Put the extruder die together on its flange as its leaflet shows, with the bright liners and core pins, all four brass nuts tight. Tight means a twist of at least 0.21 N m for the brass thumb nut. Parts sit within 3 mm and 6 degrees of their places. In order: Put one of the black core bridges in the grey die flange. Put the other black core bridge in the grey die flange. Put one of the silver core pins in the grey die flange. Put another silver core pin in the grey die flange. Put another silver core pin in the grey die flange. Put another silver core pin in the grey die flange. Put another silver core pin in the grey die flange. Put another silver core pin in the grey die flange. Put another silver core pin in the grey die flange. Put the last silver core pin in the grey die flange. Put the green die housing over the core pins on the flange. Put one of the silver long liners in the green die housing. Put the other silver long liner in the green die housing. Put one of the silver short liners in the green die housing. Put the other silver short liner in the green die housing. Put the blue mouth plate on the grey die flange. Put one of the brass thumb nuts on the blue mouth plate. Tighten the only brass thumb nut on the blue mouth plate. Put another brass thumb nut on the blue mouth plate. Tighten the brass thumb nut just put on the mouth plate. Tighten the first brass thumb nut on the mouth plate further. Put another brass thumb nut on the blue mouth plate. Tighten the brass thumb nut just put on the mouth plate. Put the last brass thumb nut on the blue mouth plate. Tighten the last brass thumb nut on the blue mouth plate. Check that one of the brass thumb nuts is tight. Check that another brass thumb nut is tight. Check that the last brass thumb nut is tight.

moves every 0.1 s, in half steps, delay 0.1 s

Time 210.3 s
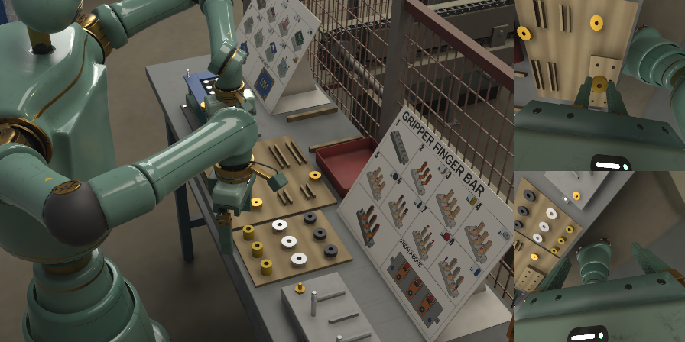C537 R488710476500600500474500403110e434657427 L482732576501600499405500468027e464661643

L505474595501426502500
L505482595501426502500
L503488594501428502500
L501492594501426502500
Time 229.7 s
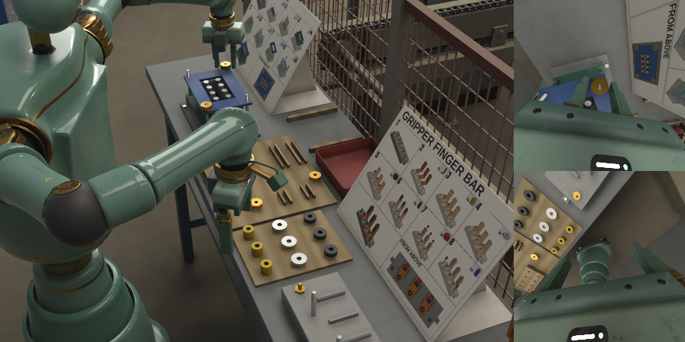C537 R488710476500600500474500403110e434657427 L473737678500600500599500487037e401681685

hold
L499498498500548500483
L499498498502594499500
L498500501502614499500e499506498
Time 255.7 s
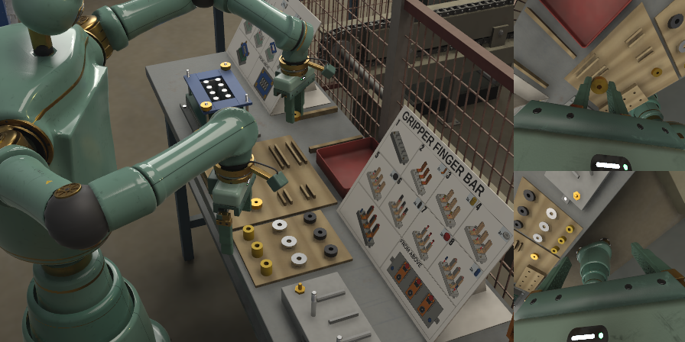C537 R488710476500600500474500403110e435658427 L518728596501600500448500415029e464662644

L448494566499426503500e453476555
L450498565501426504500
L450500563499426503500
L450500565499426503500e446508558
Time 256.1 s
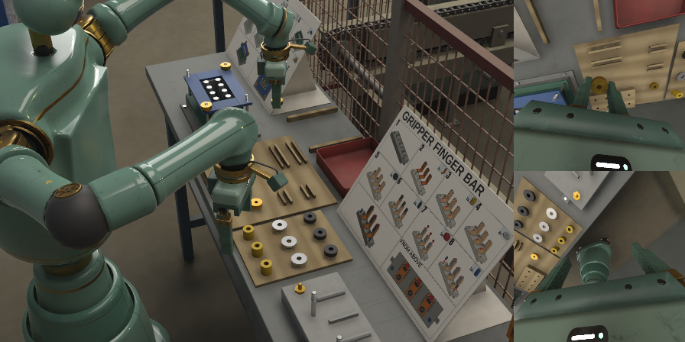C537 R488710476500600500474500403110e435659427 L508726609501600500500500400029e454657656

L448500566499426503500e442518560
L450502565501426502500e442526555
L450504565501426502500e439530552
L454506559501432502500e444534544
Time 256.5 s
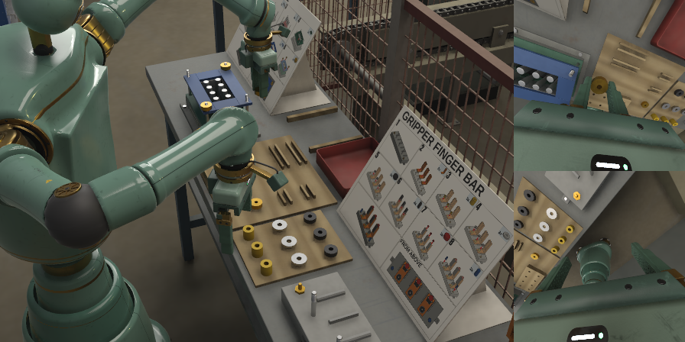C537 R488710476500600500474500403110e434658427 L497726623500600499551499414029e441660669

L466514546501448502500e457530532
L479520530501466502500
L490516513
L495508504500496500500
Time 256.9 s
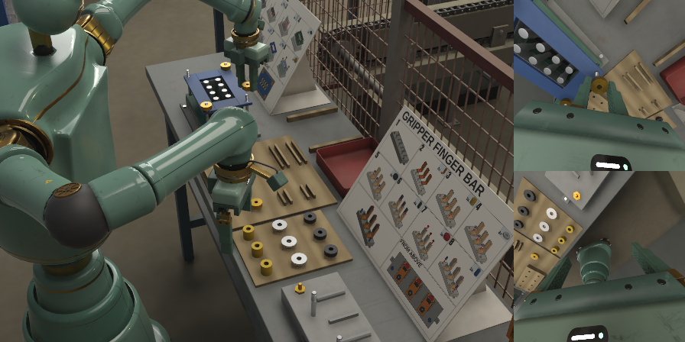C537 R488710476500600500474500403110e434658427 L490729632500600500580500440029e432666675

L498502501
hold
L500500500
hold
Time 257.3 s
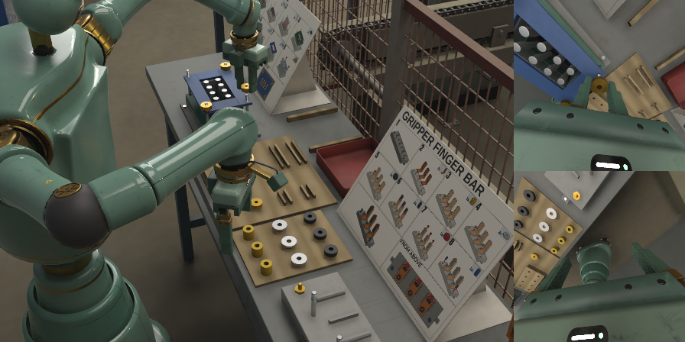C537 R488710476500600500474500403110e435658427 L490730633500600500581500441029e431667676

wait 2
L497502499
L497506499
L498510501
L500510500
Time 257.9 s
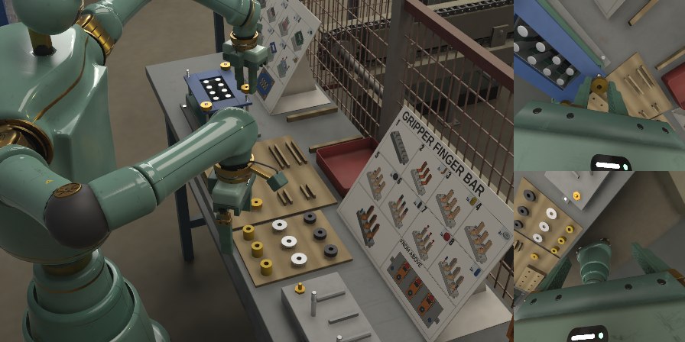C537 R488710476500600500474500403110e434658427 L490731633500600500581500441029e432667676

L500510500
L500510500
L498510501
L498510501
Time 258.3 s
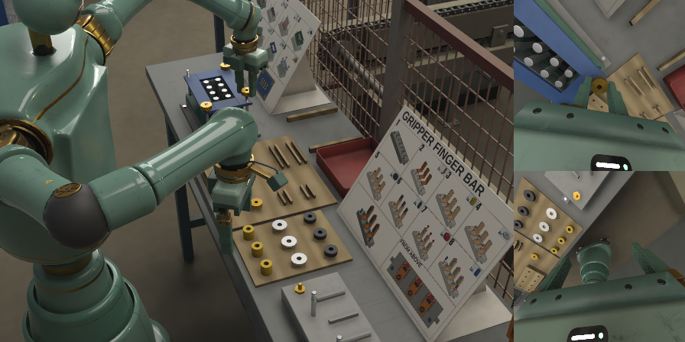C537 R488710476500600500474500403110e434658427 L490733633500600500581500441029e432668676

L498510501
L500510500
L500510500
L499506498
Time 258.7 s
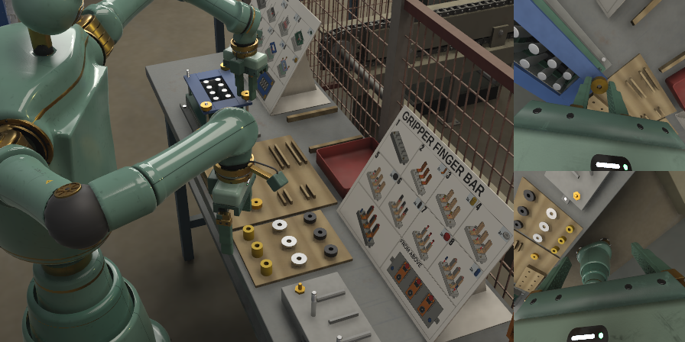C537 R488710476500600500474500403110e434658427 L490736633500600500581500441029e432669676

hold
hold
L500500500
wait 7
L500500500501546497500
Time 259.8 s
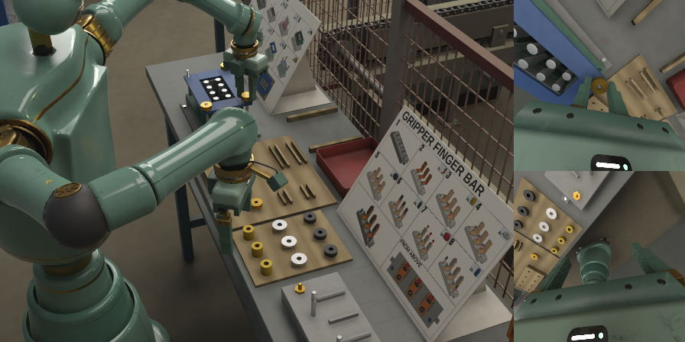C537 R488710476500600500474500403110e434658427 L490737633499600500581500441029e432669676

L500502500501594497500
L500502500501614497500
L500502500501614497500
L500502500502616499500
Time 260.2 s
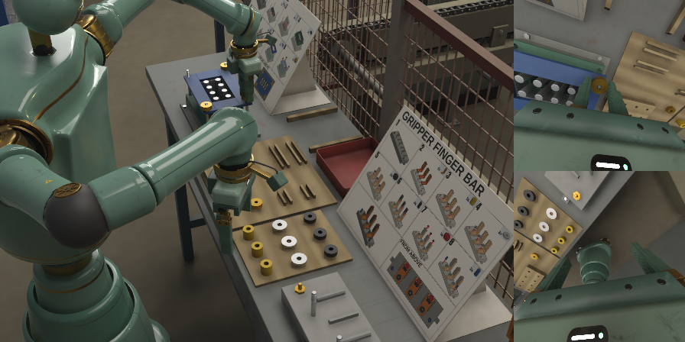C537 R488710476500600500474500403110e434658427 L490737633500600500529500404029e432671676

L500502500500616500500
L500502500500616500500e499502503
L500502500502618499500
L500502500501616497500
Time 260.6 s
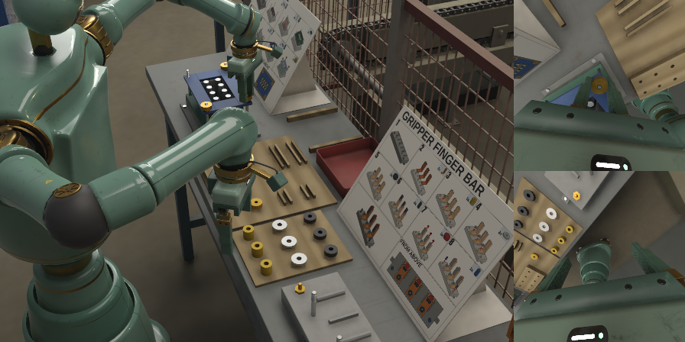C537 R488710476500600500474500403110e435658427 L490737633500600500447500415029e432672676

L500502500501614497500
L500502500501616497500
L500502500502616499500
L500502500501618497500
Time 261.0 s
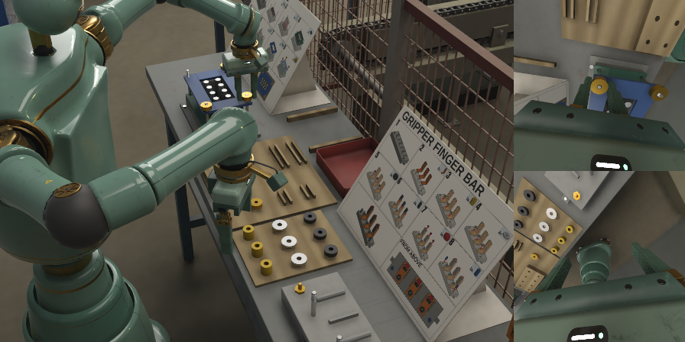C537 R488710476500600500474500403110e435658427 L490737633499600499402499483029e432674677

L500502500501616497500e500502500
L500502500501616497500
L500502500501618497500
L500500500501618497500
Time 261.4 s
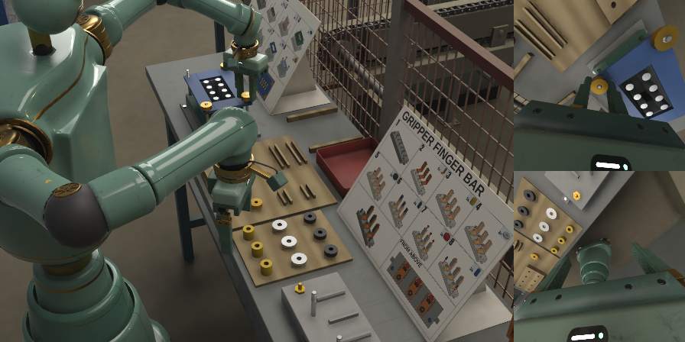C537 R488710476500600500474500403110e434658427 L490737633499600500423499563029e432675676

L500500500501614497500
L500500500501616497500
L500500500501616497500e500502500
L500500500499616498500
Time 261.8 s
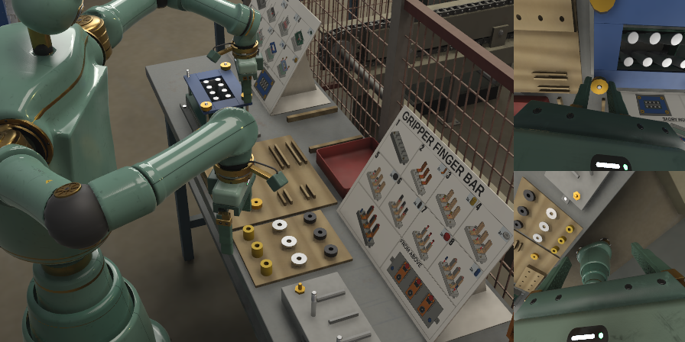C537 R488710476500600500474500403110e434658427 L490737633500600500497500600029e432677677

L500502500500598500514
L500502500500520500508
L500500500499436498500
L500498500499394498500
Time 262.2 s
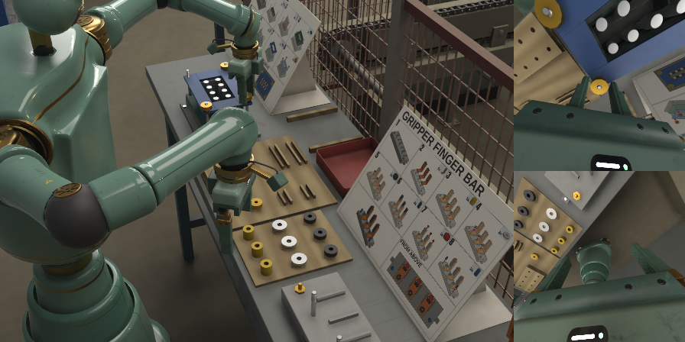C537 R488710476500600500474500403110e434658427 L490737633500600500534500594037e432677677

L498498501498384501500
L498500501498384501500e500488500
L500500500498384501500
L499498498498386501500
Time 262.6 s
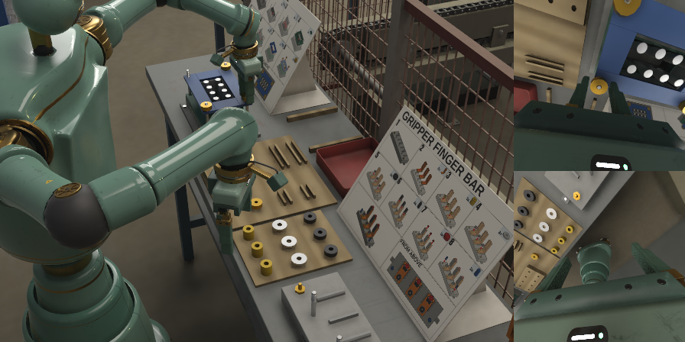C537 R488710476500600500474500403110e434658427 L490737633500600500453500588037e432676677

L497498499499384503500
L498500501501384502500
L500500500500384500500
L500498500498384501500e500490500
